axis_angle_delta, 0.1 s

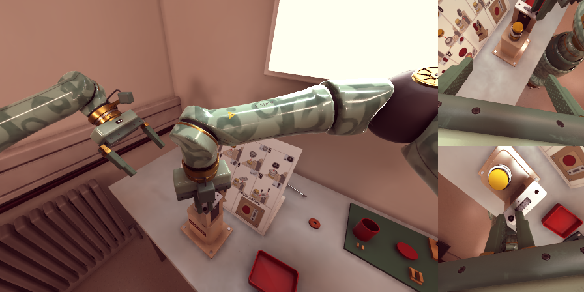R 404 45 192, 1 0 -100, 32 -95 0, 15. L 505 209 261, -19 -62 -76, -96 29 0, 110. Base. Camera 172 3 543, 81 3 -59, 3 -100 0

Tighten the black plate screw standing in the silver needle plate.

right position: 0.0 0.0 0.0; rotation: 0.00 0.01 1.00 16.6
left position: 0.0 0.0 0.0
base: 0.0 0.0 0.0
